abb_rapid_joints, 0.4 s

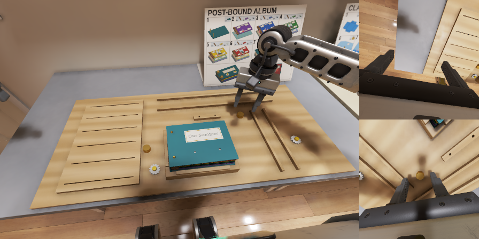R joints 66 53 -69 95 -98 95 -112, 448 -277 81, -9 4 -99, 48 88 -1, 50. L joints 106 72 -97 89 -85 99 16, 434 435 215, 0 0 -100, -1 -100 0, 110. Torso joints 398. Base. Head -7 52. Camera 115 -9 464, 61 -8 -79, -12 -99 0
T_ROB_R: MoveAbsJ [66.4,53.3,-69.3,94.5,-98.4,94.9,-112.5], vmax, fine, tool0;
T_ROB_R: g_MoveTo 49.7;
T_ROB_L: MoveAbsJ [105.8,72.2,-96.7,89.1,-85.1,98.6,16.3], vmax, fine, tool0;
T_ROB_L: g_MoveTo 110.0;
Set_torso [398.3];
Set_base [0.0,0.0,0.0];
Set_head [-7.0,51.8];

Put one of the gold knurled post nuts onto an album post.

T_ROB_R: MoveAbsJ [66.1,54.8,-70.4,98.2,-103.4,91.7,-120.3], vmax, fine, tool0;
Set_base [0.1,0.0,0.0];
